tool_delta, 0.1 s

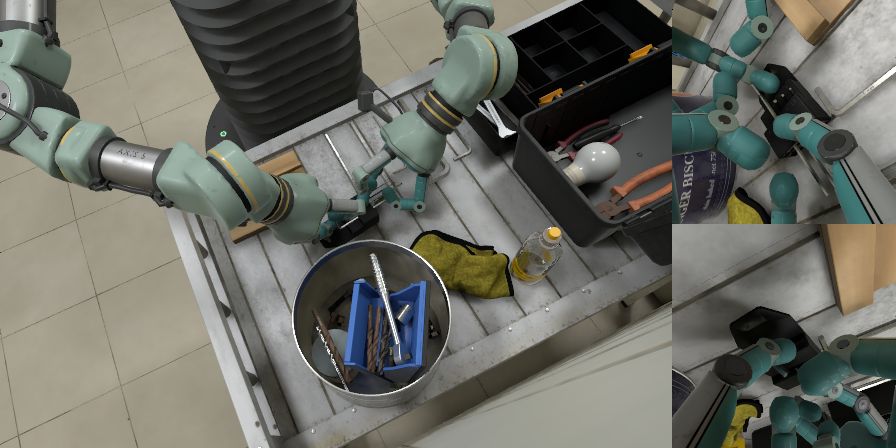R -78 619 303, 36 90 24, 42 -38 82, 10, tips 0 1 146, 16 10 108, -16 9 108. L -28 607 329, -66 62 -43, -26 35 90, 10, tips 0 0 146, 16 -10 109, -16 -9 108. Base. Camera 643, -11 90 43, 99 12 0

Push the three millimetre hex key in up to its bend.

R501496492501500500499t500499500i500500500m500500500 L492506508498499499513t500521508i500499500m500500500 B500500500
